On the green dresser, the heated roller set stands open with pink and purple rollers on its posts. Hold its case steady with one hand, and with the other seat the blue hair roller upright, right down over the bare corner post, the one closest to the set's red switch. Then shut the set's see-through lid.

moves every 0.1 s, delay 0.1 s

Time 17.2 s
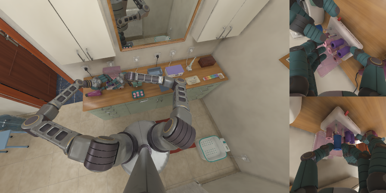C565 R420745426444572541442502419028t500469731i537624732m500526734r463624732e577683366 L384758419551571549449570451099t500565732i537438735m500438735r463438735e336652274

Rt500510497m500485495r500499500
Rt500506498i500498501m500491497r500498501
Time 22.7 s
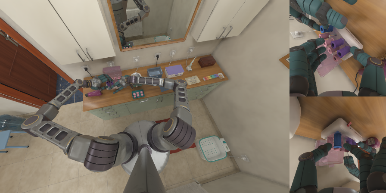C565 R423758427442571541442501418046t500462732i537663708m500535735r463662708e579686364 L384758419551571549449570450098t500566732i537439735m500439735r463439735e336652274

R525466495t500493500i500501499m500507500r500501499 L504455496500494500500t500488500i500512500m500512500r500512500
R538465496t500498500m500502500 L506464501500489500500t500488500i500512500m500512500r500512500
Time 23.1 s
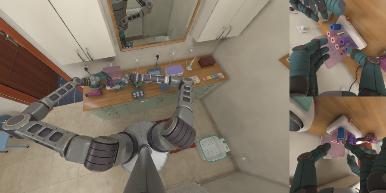C565 R435744425443570542442501419054t500458732i537664707m500540735r463660710e590678364 L385742419544571555455570445070t500552732i537453735m500453735r463453735e333635271

R547470500t500493500m500507500r500504496e541473488 L506488509501484500500t500487500i500513500m500513500r500513500
R546470499t500499500m500501500r500504496e538471488 L506490508500484500500t500487500i500513500m500513500r500513500e520439536
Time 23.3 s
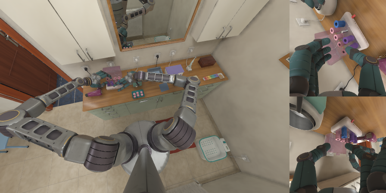C565 R447736425442570542442501418060t500455732i537664707m500543735r463659711e604669360 L386739422535571562465571439050t500543732i537464735m500464735r463464735e335618276

R540473499t500494500m500505500e531472489 L507490507500487500500t500488500i500506500m500506500r500506500e530437544
R533479499t500490500m500509500r500504496e525477490 L506490506499489500500t500494500i500505500m500505500r500505500e537440547
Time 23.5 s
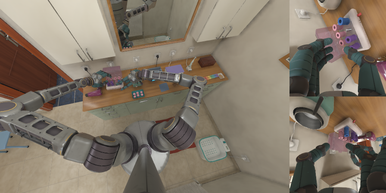C565 R455730425442570542442501418064t500453732i537664707m500545735r463657713e612663357 L387738424529570565472572436036t500535732i537470735m500470735r463470735e341604284

R529481500t500485500m500515500r500504496e521480491 L502491506499490501500t500499500i500502500m500502500r500502500e540446546
R529480499t500498500m500502500r500504496e521478489 L503490506499490501500t500496498i500504499m500504499r500504499e544453545
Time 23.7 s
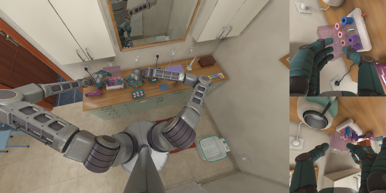C565 R461727425442570542442501418080t500445732i537664707m500553735r463656714e617659354 L387736425524570568478572434033t500533732i537472735m500472735r463472735e348593293

R532479499t500497500m500502500r500504496e523477487 L503491507499489502500t500498500i500501500m500501500r500501500e546460544
R534477499r500504497e524475485 L504490508498488502500e546466541
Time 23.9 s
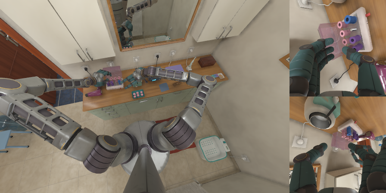C565 R466724424442570542442501418082t500444732i537664707m500554735r463655715e619657352 L387735426520569569482572433030t500531731i537473734m500473734r463473734e353589296

R533478500t500493500m500507500e522476485 L506492513498487502500i500499500m500499500r500499500e548473541
R529480500t500488500m500512500r500506494e519478486 L508493521499485501500e551480544
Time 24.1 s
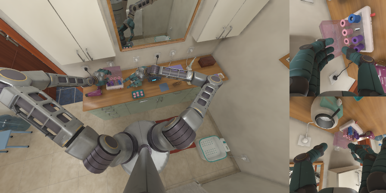C565 R475718425442570542442501418086t500442732i537664707m500556735r463656714e627649347 L388733430512570571490572431030t500531732i537473735m500473735r463473735e364579307

R521485500t500484500m500516500r500506494e513484490 L511496530499484501500e552489546
R510492500t500486500m500513500r500506494 L514497539499484502500e551497546
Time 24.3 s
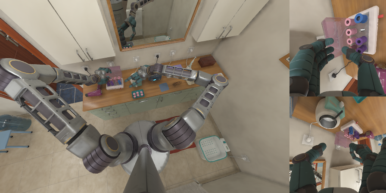C565 R478715425442570541442501418098t500436732i537664707m500562735r463656714e629647345 L388732434506569572497572431030t500531732i537472734m500472734r463472734e369577311

Rm500508499r500511490 L516499541498485502500e551502545
L516500538499487502500
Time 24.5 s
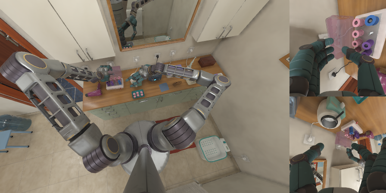C565 R480715425442571541443501418116t500427732i537664707m500571735r463656714e631645344 L390732443497570571504572430030t500531732i537472734m500472734r463472734e377577319

Rr500510491 L513502530499491501500
Rr500506494 L508509520500495501500
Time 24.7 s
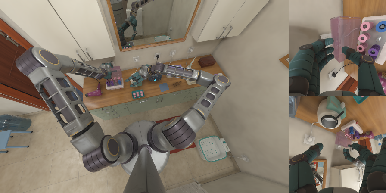C565 R480715424443571541442501418120t500425732i537664707m500573734r463662709e631645343 L393733451490571570511571430030t500531732i537472734m500472734r463472734e391578329

Rr500504496 L502513511
L500515503
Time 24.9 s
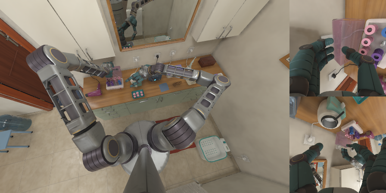C565 R480715424443571541442501418120t500425732i537664707m500573734r463661709e631645343 L393736454488571570512571430030t500531732i537472735m500472734r463472734e394581333

L501511496
L503503488
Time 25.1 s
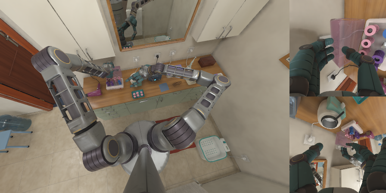C565 R480715424443571541442501418120t500425732i537664707m500573734r463661709e631645343 L394739455488571570512571430030t500531732i537472735m500472734r463472734e394582334

L504498479501501500500
R500498498 L505496471
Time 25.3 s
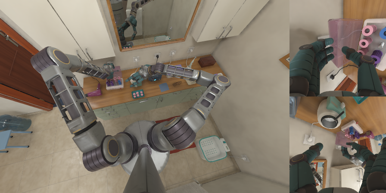C565 R480715424442571541442501418120t500425732i537664707m500573734r463661709e631645343 L394739450488570570511571431030t500531732i537472735m500472735r463472734e392581332

L505497465501500500500
L507500461502500500500
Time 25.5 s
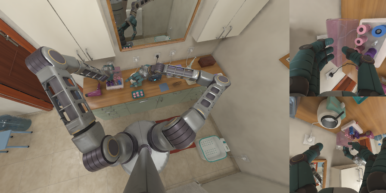C565 R480715424442571541443501418120t500425732i537664707m500573734r463661709e631645343 L396738443488569571511572432030t500531732i537472735m500472735r463472734e390579330

R500498499 L507504458502500500500
L507509457502501500500
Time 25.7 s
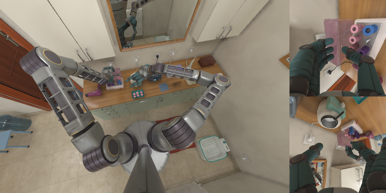C565 R480715424442571541443501418120t500425732i537664707m500573734r463661709e631645344 L396738437488568572511573433030t500531732i537472735m500472735r463472734e388579329

L507514459502501500500e481514494
L506519461
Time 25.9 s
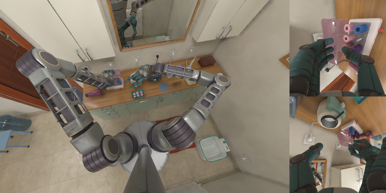C565 R480715424442571541443501418120t500425732i537664707m500573734r463661709e631645344 L398741426488567574510575434030t500531732i537472734m500472735r463472734e383580326

L505524463502500500500
L506527465
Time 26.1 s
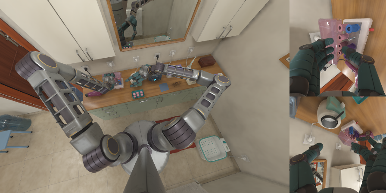C565 R480714425442571541443501418120t500425732i537664707m500573734r463661709e631645344 L399744420487566574510575435030t500531732i537472734m500472735r463472734e382582326

L506530468502500500500
L504532473502501500500
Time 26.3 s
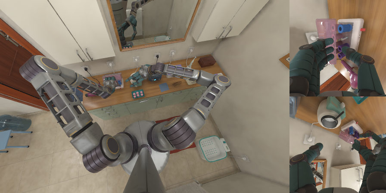C565 R480714425442571541443501418120t500425732i537664707m500573734r463661709e631645344 L401750413487565575510576436030t500531732i537472734m500472735r463472734e379588327

L504533477
L502532481501500500500
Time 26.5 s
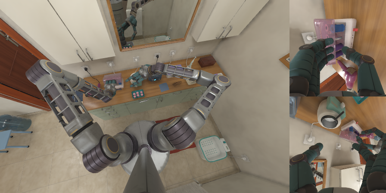C565 R480714425442571541443501418120t500425732i537664707m500573734r463661709e631645344 L401757408487564576509577437030t500531732i537472734m500472735r463472734e376595328

L502528486501500500500
L502524490501500500500
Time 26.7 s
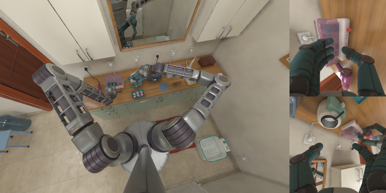C565 R480714425443571541442501418120t500425732i537664707m500573734r463661709e631645344 L402766404487563577509578438030t500531732i537472734m500472734r463472734e374607330

L501517494
L500511496
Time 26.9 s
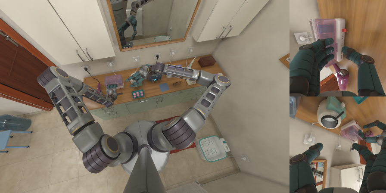C565 R480714425443571541442501418120t500425732i537664707m500573734r463661709e631645344 L402770403487562578509579439030t500531732i537472734m500472734r463472734e373612331

L500504497500500500500
hold
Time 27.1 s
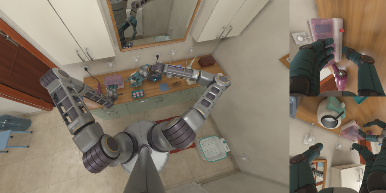C565 R480714425442571541442501418120t500425732i537664707m500573734r463661709e631645344 L402772403487562578509579439030t500531732i537472734m500472734r463472734e373614331

L500499498
hold
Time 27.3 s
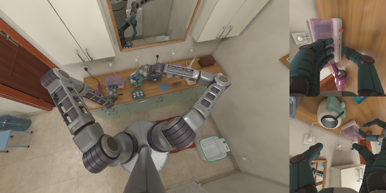C565 R480714425442571541442501418120t500425732i537664707m500573734r463661709e631645344 L402772402487562578509579439030t500531732i537472734m500472734r463472734e373614331

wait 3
R499498498
hold
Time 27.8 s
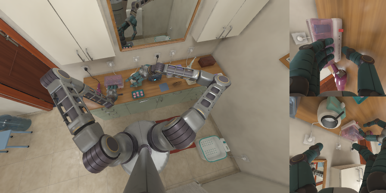C565 R480715425442571541442501418120t500425732i537664707m500573734r463661709e631645344 L402772402487562577509578439030t500531732i537472734m500472734r463472734e373614331

hold
hold
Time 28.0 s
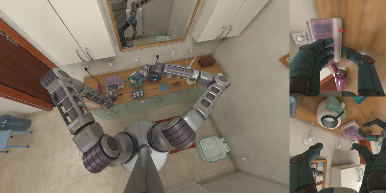C565 R480714424442571541442501418120t500425732i537664707m500573734r463661709e631645344 L402772402487562577509578439030t500531732i537472734m500472734r463472734e373614331

L500500499
L500502499
L500504498501500500500
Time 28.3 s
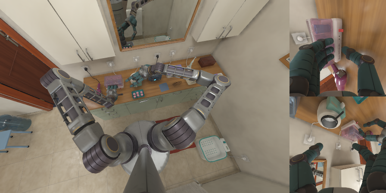C565 R480714424442571541442501418120t500425732i537664707m500573734r463661709e631645344 L402772402487562577509578439030t500531732i537472734m500472734r463472734e373614331

L500504498
L500504499e498509500
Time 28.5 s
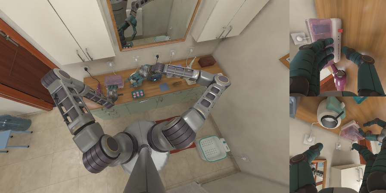C565 R480714424442571541442501418120t500425732i537664707m500573734r463661709e631645344 L402773402487561578509579439031t500531732i537472734m500471735r463472734e373616331

L500505499e497509499
L499506499m500502500e498507500
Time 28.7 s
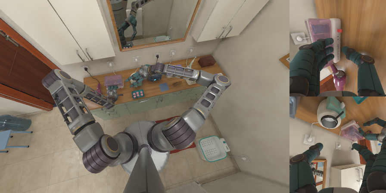C565 R480714424442571541442501418120t500425732i537664707m500573734r463661709e631645344 L402774402487561578509579440032t500531732i537472734m500471735r463472734e372617331

L499507499m500503500
L499508500m500505500
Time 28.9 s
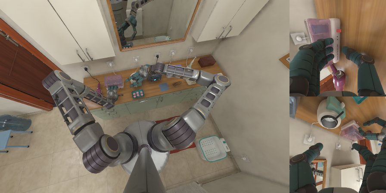C565 R480715425442571541442501418120t500425732i537664707m500573734r463661709e631645344 L402775402487561579509580440034t500531732i537472734m500469735r463472734e372619331

L499509500m500506500
L499509501m500507500
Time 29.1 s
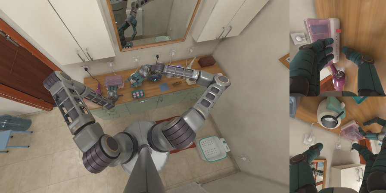C565 R480715425442571541442501418120t500425732i537664707m500573734r463661709e631645344 L402776402487560579509580440034t500531732i537472734m500468735r463472734e371621332

L499508500m500508499
Lm500509499
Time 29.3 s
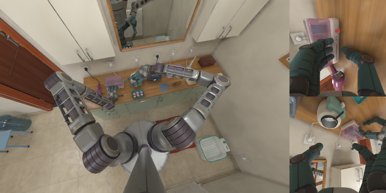C565 R480715425442571541442501418120t500425732i537664707m500573734r463661709e631645345 L402776403487560579509580441035t500531732i537472734m500467735r463472734e371622332

L499498501498500500500m500511499
Lm500513498
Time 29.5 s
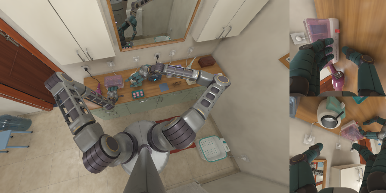C565 R480715425442571541442501418120t500425732i537664707m500573734r463661709e631645345 L402777402487559580509581441036t500531732i537472734m500466735r463472734e371622332

Lm500512498
hold
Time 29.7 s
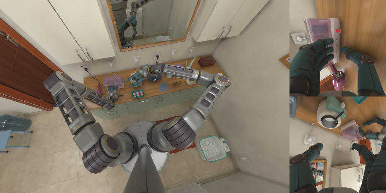C565 R480715425442571541442501418120t500425732i537664707m500573734r463661709e631645344 L402776403487559579509580441031t500531732i537472734m500471735r463472734e372620331

L500502498m500509498
hold
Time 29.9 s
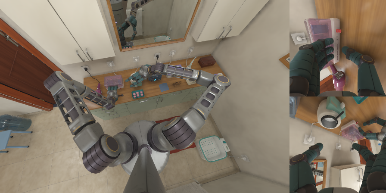C565 R480715425442571541442501418120t500425732i537664707m500573734r463661709e631645344 L402775403487560579509580441031t500531732i537472734m500471735r463472734e372620331

L499492494498500499500t500505500i500495500m500503498r500495500
L499473485t500511500i500489500m500496498r500489500
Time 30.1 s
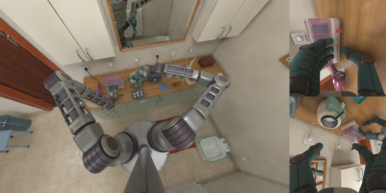C565 R480715425442571541442501418120t500425732i537664707m500573734r463661709e631645344 L402775402487560579509580441031t500531732i537472734m500472735r463472734e371619331

L493458478t500504500i500496500m500499499r500496500
L484456474t500506500i500494500m500489501r500494500
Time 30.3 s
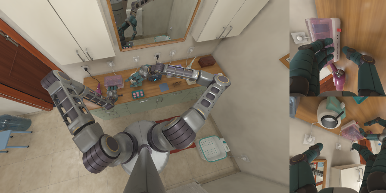C565 R480715424442571541443501418120t500425732i537664707m500573734r463661709e631645343 L402771399488561578509579440033t500535732i537468734m500473733r463468734e371615329

L475460473t500502500i500498500m500492501r500498500
L471463473t500508500i500492500m500487501r500492500
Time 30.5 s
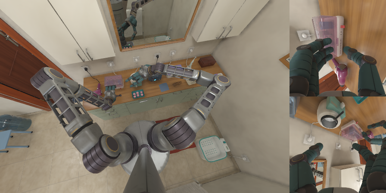C565 R480715424442571541443501418120t500425732i537664707m500573734r463661709e631645344 L398760393487562578509579439043t500539732i537464735m500467734r463464734e367600322

L471463473t500503499i500497500m500495500r500497500
L471464472t500508500i500493500m500492500r500493500
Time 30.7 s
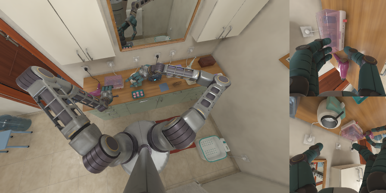C565 R480715424442571541443501418120t500425732i537664707m500573734r463661709e631645344 L392752387488562578509579439053t500542732i537460735m500461735r463460735e364592315

L474466475t500503500i500497500m500497500r500497500
L478472479t500508500i500492500m500492500r500492500
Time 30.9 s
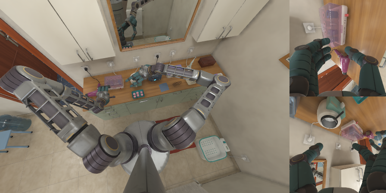C565 R480715425442571541443501418120t500425732i537664707m500573734r463661709e631645344 L386745381488562578510579439059t500545732i537457735m500457734r463457735e362583307

L485481486t500512500i500489500m500489500r500489500
L493491494t500516500i500485500m500484500r500484500
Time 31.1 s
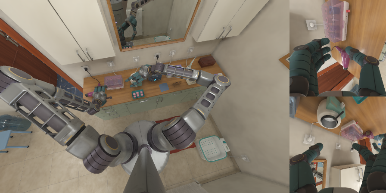C565 R480715425442571541443501418120t500425732i537664707m500573734r463661709e631645344 L382740378488562578509579439066t500548732i537453735m500454735r463453735e361579303

Lt500518500i500483500m500483500r500483500
Lt500519500i500482500m500482500r500482500
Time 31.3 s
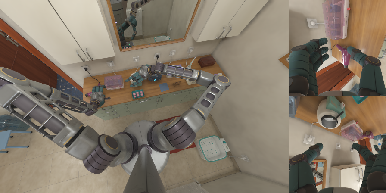C565 R480715425442571541443501418120t500425732i537664707m500573734r463661709e631645344 L381739377488562578510579439086t500558732i537444735m500444735r463443735e361578302

L501498499t500515500i500486500m500486500r500487500
Lm500492500r500492500
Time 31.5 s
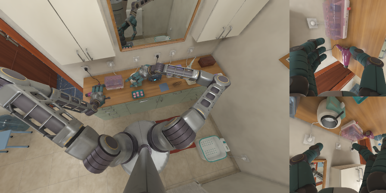C565 R480715425442571541443501418120t500425732i537664707m500573734r463661709e631645344 L381739377488561578509579439108t500569732i537433735m500433735r463433735e361578302

L500497498
L500498498
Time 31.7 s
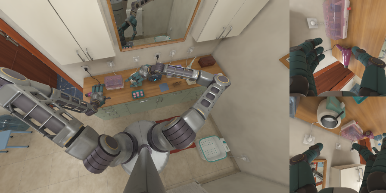C565 R480715425442571541442501418120t500425732i537664707m500573734r463661709e631645344 L381739377488561578509579439118t500574732i537428735m500428735r463428735e361578302

L500498498
hold
